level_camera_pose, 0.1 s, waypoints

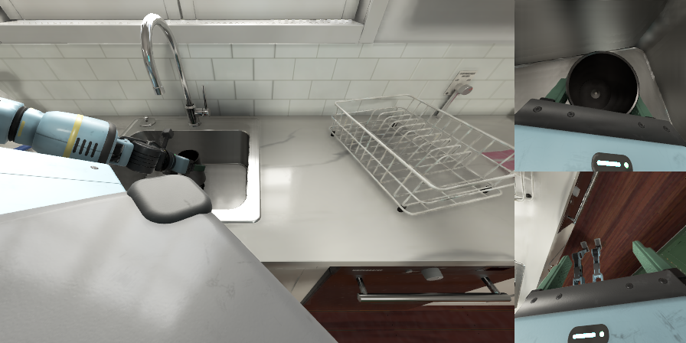R 424 132 -13, 0 100 0, 71 0 -71, 110. L -244 470 504, 27 72 64, 91 2 -41, 81. Camera 1319, 0 71 71, 100 0 0
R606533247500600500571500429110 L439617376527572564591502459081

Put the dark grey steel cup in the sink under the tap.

L436622376527572564591502460068
